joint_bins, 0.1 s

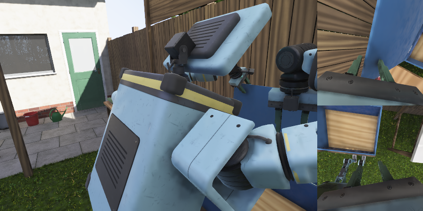R joints 151 56 -91 130 119 -97 57, 342 -222 533, 9 0 -100, 33 -94 3, 46. L joints 126 32 -83 78 63 -73 -42, 723 202 547, 71 -1 -70, -70 1 -71, 47. Torso joints 421. Base. Camera -224 -472 776, 45 85 -28, 87 -48 -6

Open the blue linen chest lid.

128 128 128 128 128 128 128 107 128 127 127 127 126 129 128 108 128 128 128 128
